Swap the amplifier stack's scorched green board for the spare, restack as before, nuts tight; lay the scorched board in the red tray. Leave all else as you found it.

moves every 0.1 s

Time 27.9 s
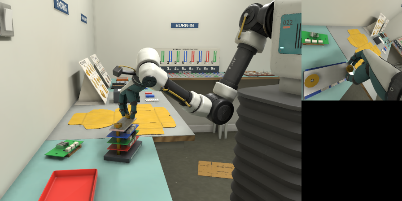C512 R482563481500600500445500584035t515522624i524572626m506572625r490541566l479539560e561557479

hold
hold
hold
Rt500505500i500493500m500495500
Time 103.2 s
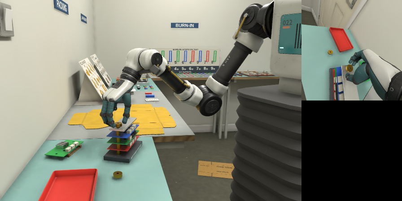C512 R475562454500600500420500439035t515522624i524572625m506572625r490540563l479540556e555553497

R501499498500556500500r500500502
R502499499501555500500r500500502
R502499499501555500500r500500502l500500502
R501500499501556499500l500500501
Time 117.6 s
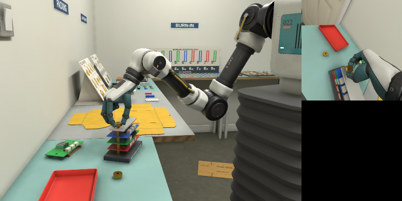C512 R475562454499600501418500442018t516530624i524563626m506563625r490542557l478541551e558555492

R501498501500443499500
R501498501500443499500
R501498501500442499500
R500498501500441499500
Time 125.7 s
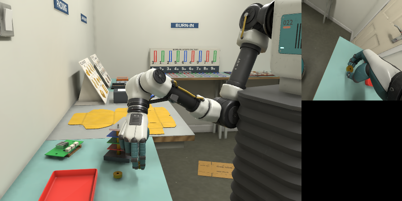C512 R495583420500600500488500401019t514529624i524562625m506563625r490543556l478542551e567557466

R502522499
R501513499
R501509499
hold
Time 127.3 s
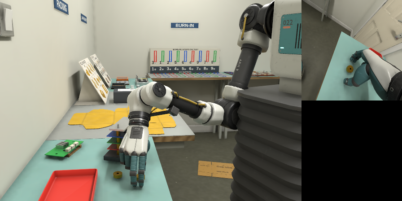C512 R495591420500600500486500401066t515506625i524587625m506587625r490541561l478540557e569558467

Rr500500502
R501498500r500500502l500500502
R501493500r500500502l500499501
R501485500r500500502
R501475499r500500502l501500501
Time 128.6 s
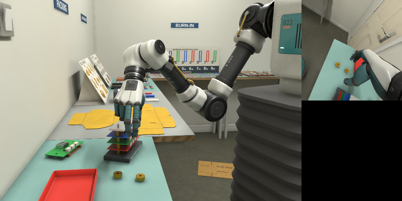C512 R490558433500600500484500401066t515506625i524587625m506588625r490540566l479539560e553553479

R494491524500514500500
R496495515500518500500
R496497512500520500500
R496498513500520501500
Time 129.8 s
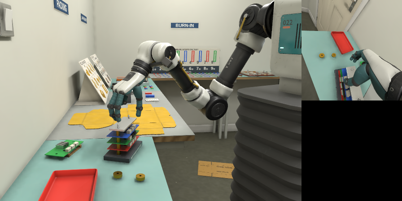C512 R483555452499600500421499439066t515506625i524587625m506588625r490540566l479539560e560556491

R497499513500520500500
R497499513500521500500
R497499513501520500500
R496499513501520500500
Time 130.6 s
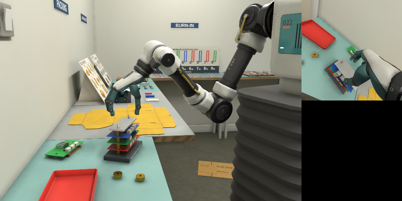C512 R480555463498600500401498489066t515506625i524587625m506588625r490540566l479539560e562558486

R497502512500520500500
R497505510501520500500
R498508507501520500500
R500508504501516500500
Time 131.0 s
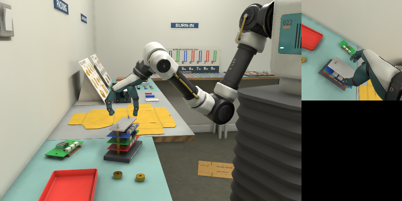C512 R478558467498600501401498516066t515506625i524587625m506588625r490540566l479539560e563558482

R501505501500509501500
hold
R501499500500500500500
R501498500
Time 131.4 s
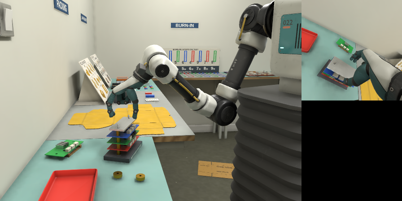C512 R478559468498600501403498523066t515506625i524587625m506588625r490540566l479539560e565558480

hold
R501500499
R501507498
R501515499
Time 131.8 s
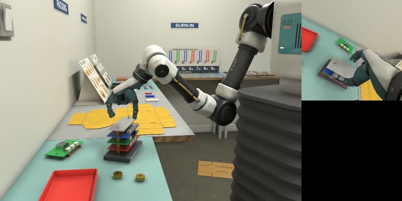C512 R478560468498600501403498523066t515506625i524587625m506588625r490540566l479539560e565559481

R501517499
R501513500
R501506499
R501502499
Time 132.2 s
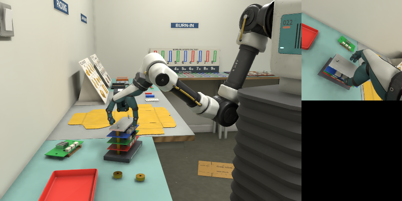C512 R478566468498600501403498523066t515506625i524587625m506588625r490540566l479539560e568560482

hold
hold
hold
Rt500510500i500488500m500488500
hold
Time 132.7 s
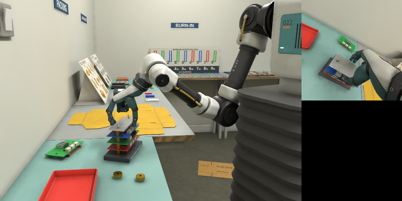C512 R478566468498600501403498523055t515511625i524581626m506581625r490540566l479539560e568560482

Rt500510500i500488500m500488500
Rt500499500i500499500m500498500
Rt501509499i499496499m500497499r500500499l500500499
Rt502521496i499491498m500492497r500500497l500500497
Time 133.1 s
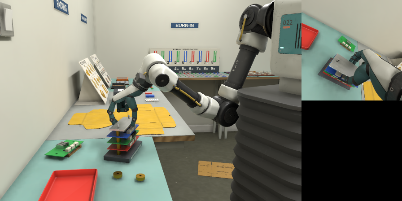C512 R478566468498600501403498523048t515513625i524576625m506577625r490540565l479539559e568560482

Rt502530493i498487497m500488496
Rt502527494r500500497l501500497
R501497500t502529493i498483497m499484496r500500497
R501495500i499483497r500500497l501500498
Rr500500497l500500498
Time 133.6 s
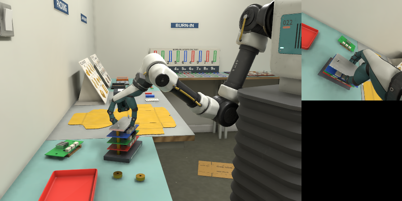C512 R478566468498600501403498523046t515515624i524576625m506576625r490540561l479540556e568560482

R501496499
Rt502530493m500486496r500501497l500500498
hold
Ri498485497l500501498
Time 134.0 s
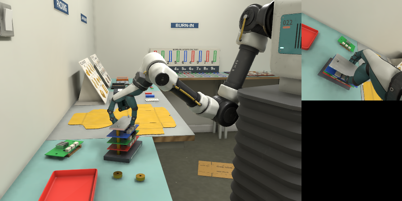C512 R478566468498600501403498523046t515514624i524575625m507576625r491540558l479540553e567560481

hold
Rr499501499
R501496499
R501492499i499485497r500501499l500501499
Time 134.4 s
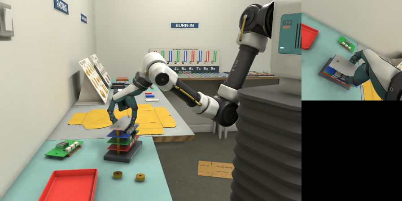C512 R478565468498600501403498523046t515514624i524575625m507576625r490541557l478541552e567560481

R501488499
R501489500
Rr499502499
hold
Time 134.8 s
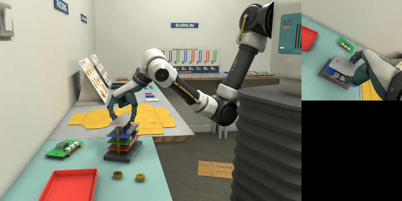C512 R478563468498600501403498523046t515514624i524575625m507576625r490543555l478542551e566559481

hold
R501491499
R502485497500499500500
R503483490500494500500
R504487482500489500500
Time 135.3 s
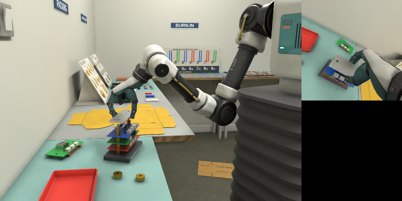C512 R478559467498600501402498521046t514514624i524575625m507576625r490543555l478542551e564558479

R505491475500484500500
R506495472500482500500
R507498472500480500500
R507499472499480501500
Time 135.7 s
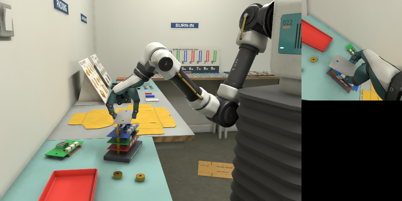C512 R480557457498600501400498498046t514514624i524575625m507576625r490543555l478542551e565558473

R506499472499480501500
R506499472499480500500
R506499472500480500500
R506500472500480500500
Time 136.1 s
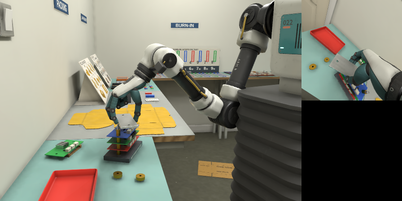C512 R482557446498600500404498471046t514514624i524575625m507576625r490543555l478542551e567558468

R506501472500480500500
R506502473499480500500
R507504473499480500500
R506507474499480500500
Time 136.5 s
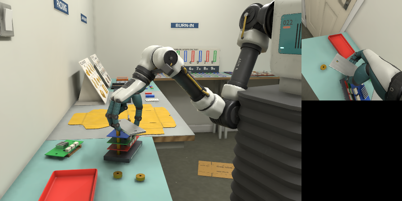C512 R484559436498600499416498446046t514514624i524575625m507576625r490543555l478542551e567557464

R506510476500481500500
R505514477500480500500
R505516480499480501500
R504519482499480500500
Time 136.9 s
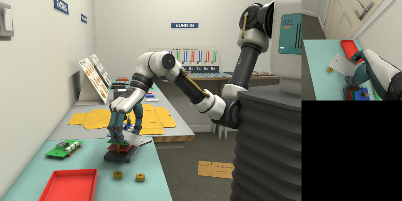C512 R486565427499600498433498426046t514514624i524575625m507576625r490543555l478542551e567556462

R504522486500480500500
R503523489500481500500
R503525492499480501500
R502525494499480500500
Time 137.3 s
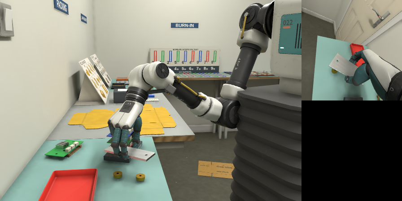C512 R487574422499600498455498411046t514514624i524575625m507576625r490543555l478542551e566557465

R502525496500480500500
R502524497500482500500
R502523498500488501500
R501519499
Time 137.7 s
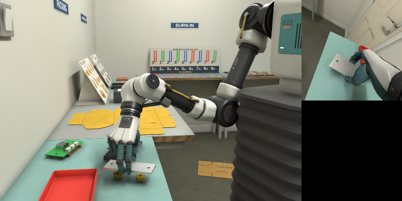C512 R487585421500600497477497403046t514514624i524575625m507576625r490543555l478542551e563556469

R501513500
R501507500
R502503500
hold
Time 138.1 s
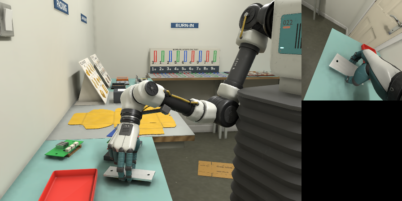C512 R487589421499600498478497403046t514514624i524575625m507576625r490543555l478542551e564557469

hold
Rt503523496i499489498m499489497
Rt501508499i500496499m500496499
Rt500499500i500501500m500501500
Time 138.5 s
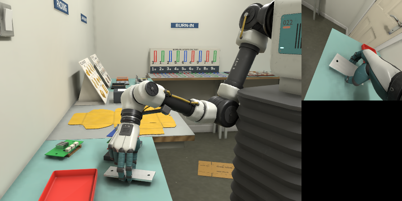C512 R487589421499600498477497403047t515514625i524576625m506576625r490543555l478542551e564557469

Rt499497500i500503500m500503500
Rt500496500i500505500m500505500
Rt500491500i500511500m500512500r500498504l500498504
Rt500494500m500509500l500499503
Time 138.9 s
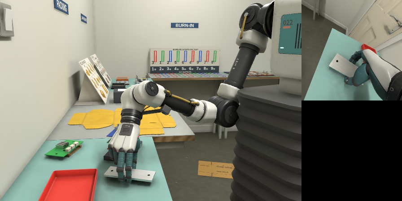C512 R487589421499600497477497403059t515508625i524582625m507583625r490543556l478541552e564557469

Rt500497500i499505500r500498507l501498506
Rt500501500r500500504l501499504
Rr500500502l501499504
R501496500r500500502
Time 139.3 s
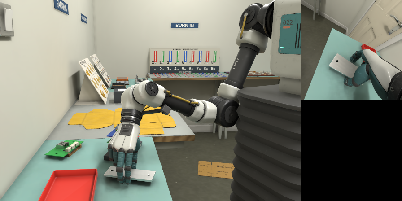C512 R487589421499600497477497403067t514506625i523587625m507588625r490541563l478539558e564557469

R501488500
R501480499r500500502l500500501
R501482499r500500502
hold
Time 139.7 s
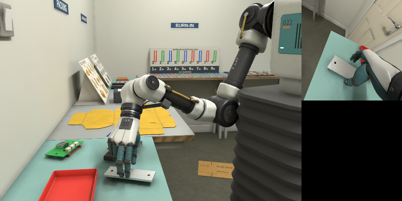C512 R487584421499600497477497403067t514506625i523587625m507588625r490541565l478539559e563556469

hold
hold
hold
R501490500500504500500t501505500i500494500m500494500
R501482500500508500500t501511500i500488500m500488500
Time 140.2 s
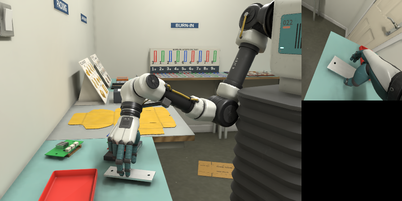C512 R487583421499600498476497403064t515507625i523586625m507586625r490541566l478539559e563556468

R501476501500514500500t500511500i500488500m500488500
R501476502500518499500t500510500i500488500m500488500
R500476503500520499500t500510500i500490500m500490500
R499476503500520500500t500509500i500495500m500495500
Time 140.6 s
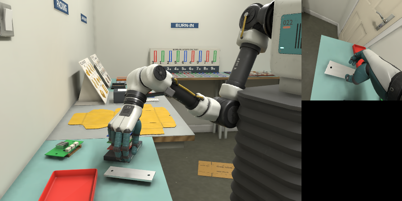C512 R487574422500600497456497410035t515521625i523570625m507571625r490541566l478539560e565556465

R499477505501520500500t500503500i500497500m500496500
R499477507501520500500m500499500
R498478509501521500500t500507498i500495499m500495498r500500499l501500499
R497479511500521500500t500501500i500499500m500499500r500499500l501500500
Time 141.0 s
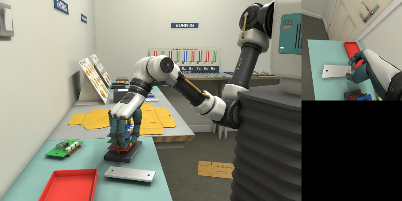C512 R486566425499600498433498426026t515526624i523566625m506566625r490541565l478539559e568556461

R496481513500520500500t500508498i500497499m500497499r500500499l501500499
R496483515501520499500t500499501i500502501m500502501r500500501l500500501
R495487517501520499500
R494490519501520500500
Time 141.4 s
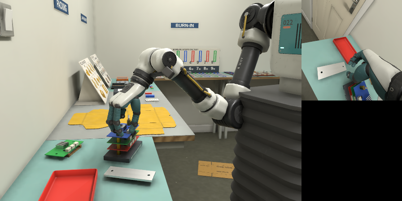C512 R484560430500600498415499447023t515528624i523566626m507566625r490540566l479539560e567555458

R494493521501520500500
R494494521501520500500
R494496521501520500500
R494498520500520500500
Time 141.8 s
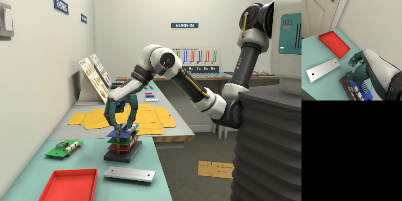C512 R481558439500600499404499471025t515527625i523567626m507567625r490540566l478539560e567555460

R494499521500520500500
R494499521501520500500
R494499522501520499500
R494499521501521499500
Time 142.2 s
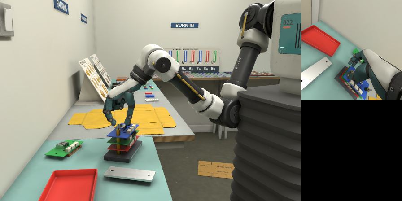C512 R478559447500600499400500498025t515527625i523567626m506567625r490540566l478539560e565556462

R494500520501520500500
R495501518501519500500
R497501512500512500500
R499499505500506500500
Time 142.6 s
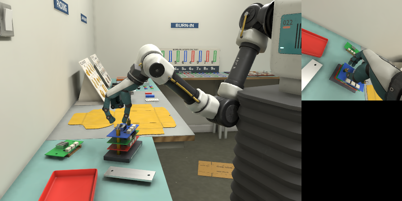C512 R475559454500600500402501522025t515527625i523567626m506567625r490540566l478539560e563555465

hold
hold
hold
hold
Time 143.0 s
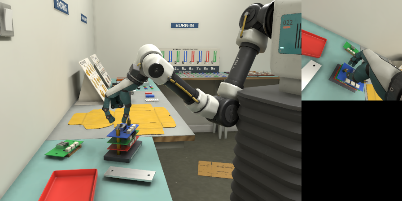C512 R475559454500600500403500523025t515527625i523567626m506567625r490540566l478539560e563555465

R502512499
R503523499
R503528499
R502520500
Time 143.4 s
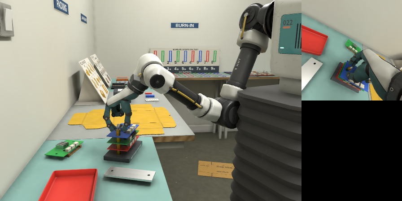C512 R475567454501600500403501523025t515527625i523567626m507567625r490540566l478539560e566557466

R502511500
hold
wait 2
Rt500507500i500493500m500495500
hold
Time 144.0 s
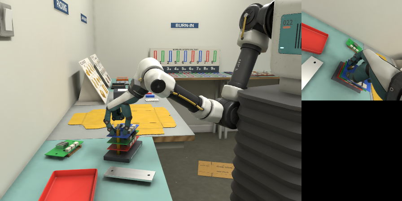C512 R476570454500600500403500523022t515528625i523565626m506566625r490540566l478539560e568558467

Rt500506500i500493500m500495500
Rt500506500i500493500m500495500
Rt500506500i500493500m500495500
Rt500502500i500497499m500494500
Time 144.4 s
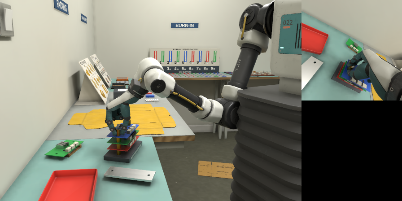C512 R476570454500600500403500523008t515535625i524557627m507559626r490540566l478539560e568558467

Rt500500499m500494500
Rt501506498i499494498m500499499l500500499
Rt501511497i499492498m500499498r500500498l501501498
Rt501510498i499493499r500500497l501500497
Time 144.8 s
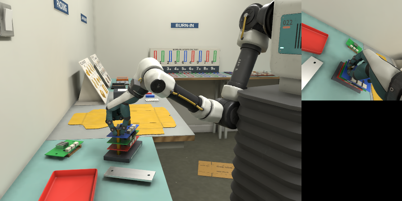C512 R476570454500600500403500523005t514536625i524556626m507557625r490540566l479539559e568558467

R501494499t501508498r500500497l501500497
R501487499t502507498m499497499r500500497
R501480499r500500497l500501498
R501476500
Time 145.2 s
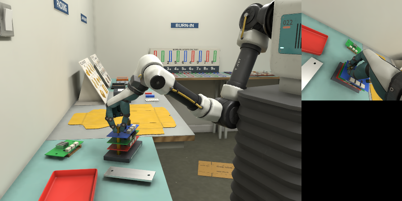C512 R476566454500600500403500523005t514537625i525556627m506558625r490540562l479539556e566557466

R501479500
Rt503507498r500501499l500501499
hold
hold
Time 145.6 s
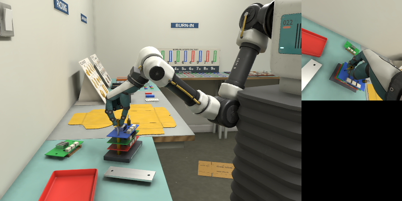C512 R475561454500600500403500523005t514537625i525556627m506557625r490541560l478541554e564556465

hold
hold
R502491499
R500485500t503508498i498493497r500500499
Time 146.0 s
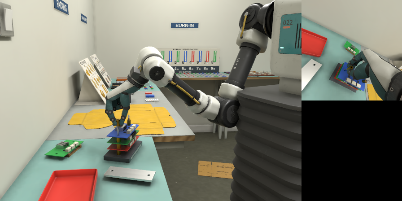C512 R476561454501600500403501523005t514537625i525556627m506557625r490541560l478541554e564556465

R491482506
R481487514l501500499
R469493522501500500500r500501499
R463498526
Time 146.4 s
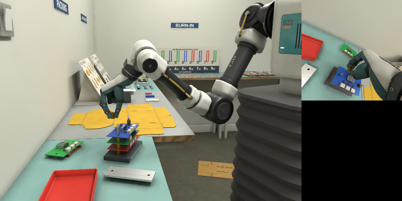C512 R469556458500600500403500523004t514537625i525555626m506557625r490541559l479541554e556553470

R460506528
R463516526t503510498m500497499
R470528521i498493498r500500499l500500499
R478539516t503510497
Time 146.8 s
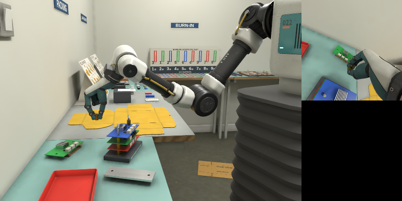C512 R454562469501600501403501523004t514537625i525555626m506557625r490542559l479541553e547549481

R487546510
R493549505
R498544502
R500537500
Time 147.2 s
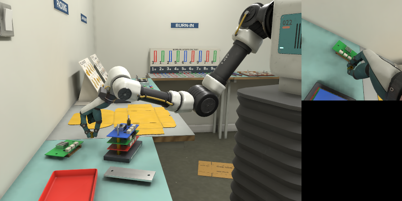C512 R449580472501600500403501523004t514537625i525556627m506557625r490542558l479541552e549551484

R501528500
R501521499
R502514499
R502508499
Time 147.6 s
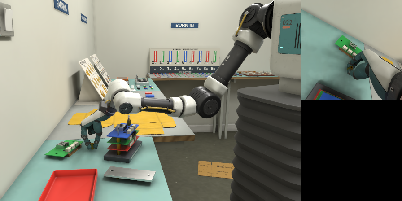C512 R449590472501600501403500523004t514537625i525556627m506557625r490542558l479541552e551552483

R502503499
hold
hold
R501499500t502505499i499496499m500499500
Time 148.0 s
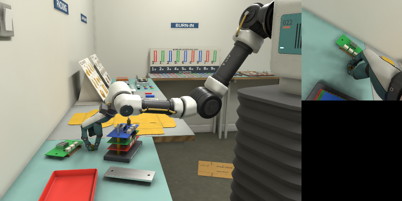C512 R449591472500600501403500523004t514537625i525555627m506557625r490542558l479541552e551552483

Rt500499500i500499500m500499500
Rt500498500i500502500m500502500
Rt500496500i500504500m500505500
Rt501491500i500512499m500511500r500500502l500500502
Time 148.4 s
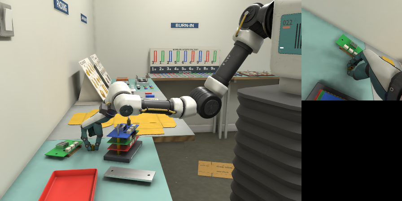C512 R449591472500600500403500523009t514534625i525557627m506559626r490542558l479541552e551552483

Rt501491499i501515498m500511499r500499504l500499504
Rt501494499i500514498m500505500r500499504
Ri499504499r500499505l500500503
Rt500501500i499498500r500499503l500500502
